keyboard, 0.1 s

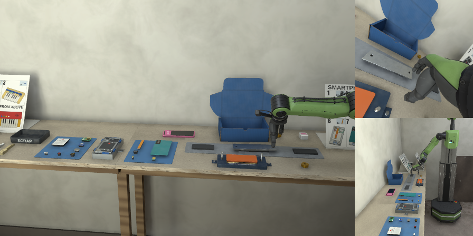R 406 593 1387, 4 100 4, 26 -5 96, 70, tips 15 5 124, 23 89 125, 6 89 125, -10 40 66. Base. Camera 675, 0 34 94, 100 0 0

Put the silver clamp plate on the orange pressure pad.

> a11 w13 q2 l1 x6 thumb 0 -5 0 index 0 3 0 middle 0 2 0
